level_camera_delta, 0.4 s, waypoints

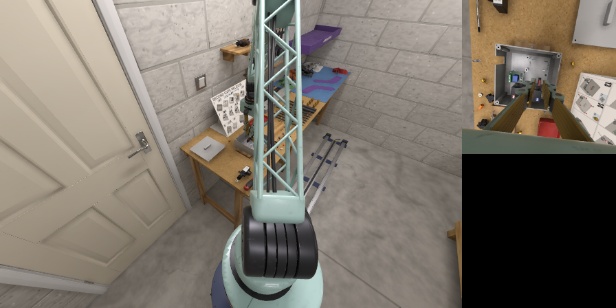R 122 733 885, 0 100 1, -77 -1 63, 21. Base. Head -51 47. Camera 1653, 0 73 68, 100 0 0

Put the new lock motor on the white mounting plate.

R487482349491498507533 B500500500
